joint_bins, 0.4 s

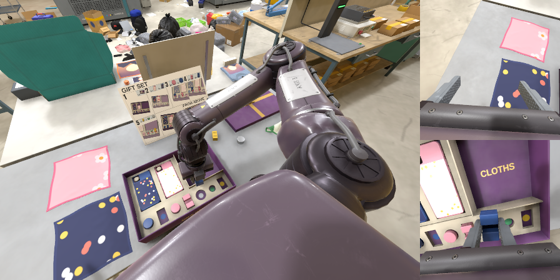R joints 91 51 -114 127 -71 -13 5, 331 -180 113, 0 0 -100, -35 -94 0, 30. L joints 1 -2 27 134 66 -107 -87, 411 402 237, 64 0 -77, 0 -100 0, 110. Torso joints 816. Base. Head -41 53. Camera 110 -49 699, 45 -39 -80, -66 -75 0

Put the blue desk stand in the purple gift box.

127 63 135 113 126 135 167 62 128 129 128 128 128 127 129 255 127 128 128 128 128 128
